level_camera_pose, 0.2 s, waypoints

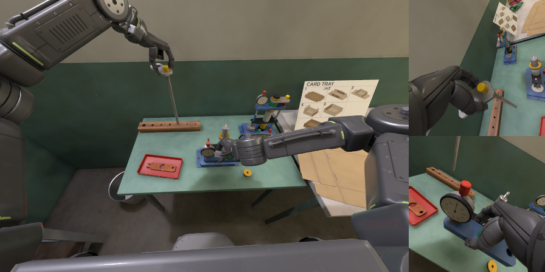R 61 470 291, -26 96 -4, -4 2 100, 35, tips 13 13 104, 18 61 105, 3 61 105, -10 61 102, -22 60 91. L -141 218 485, 0 100 -1, -68 0 -73, 35, tips 11 -14 104, 20 -61 105, 5 -62 105, -8 -36 47, -18 -35 43. Base. Head -3 50. Camera 689, 0 77 64, 100 0 0
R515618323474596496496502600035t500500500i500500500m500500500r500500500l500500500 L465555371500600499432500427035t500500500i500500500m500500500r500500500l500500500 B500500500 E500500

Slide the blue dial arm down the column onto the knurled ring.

R515605323473596496495503600020t501534489i499483496m500491497r500496499l500498500 L465554371500600499432500427020t505461485i497519494m499518494r500501500
